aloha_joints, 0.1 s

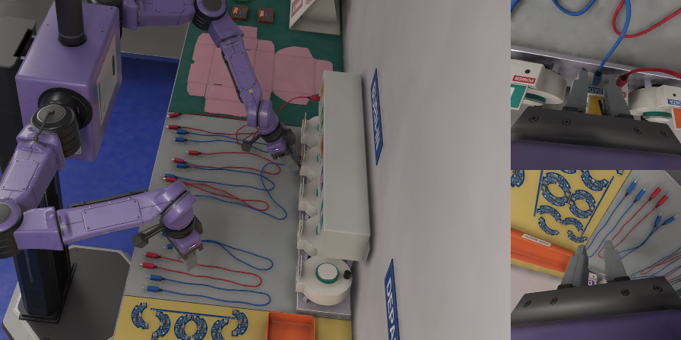R joints 96 101 89 123 -53 -103 14, 390 -416 1033, 13 11 -98, -64 76 0, 27. L joints 88 27 63 85 -114 -59 98, 636 115 863, 57 0 -82, 0 100 0, 26. Torso joints 798. Base. Camera 500 -1441 2329, 1 72 -70, 99 7 9
[1.530, 0.470, 1.108, 1.492, -1.988, -1.023, 1.705, 0.28, 1.669, 1.769, 1.559, 2.150, -0.924, -1.794, 0.242, 0.28, 0.798, 0.000, 0.000, 0.000]

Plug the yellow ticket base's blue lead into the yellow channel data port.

[1.539, 0.474, 1.110, 1.500, -1.979, -1.030, 1.703, 0.28, 1.669, 1.769, 1.559, 2.150, -0.924, -1.794, 0.241, 0.28, 0.798, 0.000, 0.000, 0.000]
